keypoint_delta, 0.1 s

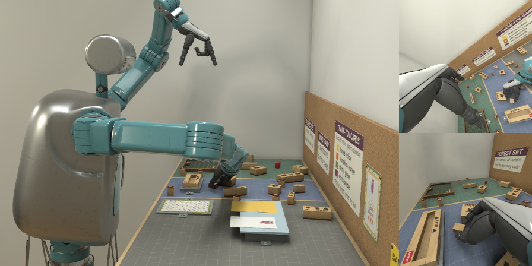R 54 405 1467, -53 73 42, 62 0 78, 11, tips 15 28 124, 15 64 126, 6 44 74. L -4 0 1536, 0 100 0, -99 0 -17, 72, tips 15 12 123, 16 -106 124, 6 -43 74. Base. Camera 1276, 0 16 99, 100 0 0

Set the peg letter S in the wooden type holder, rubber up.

R500506500504500505496500495t500504500i501494500m500500499 L500500500504500501495500500t500500500i500500500m500500500 B500500500
